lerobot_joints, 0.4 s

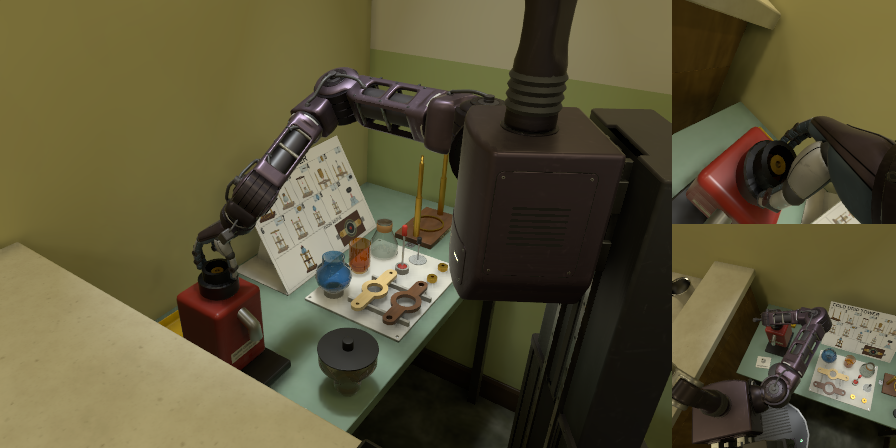R joints 91 47 -117 107 43 -68 104, 530 -206 253, 0 1 -100, 90 -43 0, 64, tips 13 1 104, 20 78 105, 5 78 105, -9 34 56, -18 33 50. Torso joints 783. Base. Camera 241 658 860, 6 -86 -50, -100 -7 0
{"j1.pos": 91.1, "j2.pos": 46.6, "j3.pos": -116.8, "j4.pos": 107.1, "j5.pos": 42.6, "j6.pos": -68.5, "j7.pos": 103.8, "grip.pos": 80, "thumb_x.pos": 13.0, "thumb_y.pos": 0.9, "thumb_z.pos": 104.4, "index_x.pos": 19.5, "index_y.pos": 77.7, "index_z.pos": 105.2, "middle_x.pos": 5.2, "middle_y.pos": 77.7, "middle_z.pos": 105.4, "ring_x.pos": -8.7, "ring_y.pos": 33.6, "ring_z.pos": 55.7, "little_x.pos": -18.1, "little_y.pos": 32.9, "little_z.pos": 50.2, "t1.pos": 782.9, "forward.pos": 0.0, "left.pos": 0.0, "turn_left.pos": 0.0}

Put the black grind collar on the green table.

{"j1.pos": 98.9, "j2.pos": 26.5, "j3.pos": -129.9, "j4.pos": 90.1, "j5.pos": 74.4, "j6.pos": -82.9, "j7.pos": 143.8, "grip.pos": 80, "thumb_x.pos": 12.9, "thumb_y.pos": 1.1, "thumb_z.pos": 104.4, "index_x.pos": 19.5, "index_y.pos": 77.5, "index_z.pos": 105.3, "middle_x.pos": 5.2, "middle_y.pos": 78.4, "middle_z.pos": 105.4, "ring_x.pos": -8.7, "ring_y.pos": 33.5, "ring_z.pos": 55.6, "little_x.pos": -17.9, "little_y.pos": 32.9, "little_z.pos": 50.3, "t1.pos": 781.6, "forward.pos": 0.0, "left.pos": 0.1, "turn_left.pos": 0.0}
